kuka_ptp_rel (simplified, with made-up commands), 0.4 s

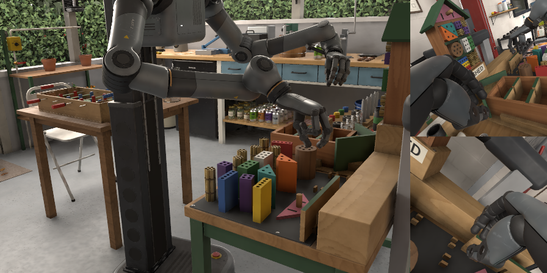R joints 8 48 -36 106 -4 -56 70, 584 -278 135, 22 -5 -97, 95 -23 23, 17, tips 17 30 124, 25 64 125, 6 64 124, -13 40 66. L joints 18 33 0 89 93 -78 -44, 570 204 211, -7 -53 -85, -52 74 -42, 10, tips 17 -34 123, 25 -60 124, 6 -60 125, -14 -60 121. Torso joints 784. Base. Camera 702 -1224 441, -38 88 -29, 92 39 -3

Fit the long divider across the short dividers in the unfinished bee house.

R: PTP_REL {A1 -0.47, A2 6.25, A3 4.96, A4 -7.48, A5 8.36, A6 11.47, A7 -4.24}
R: GRIP(17.6)
L: GRIP(9.5)
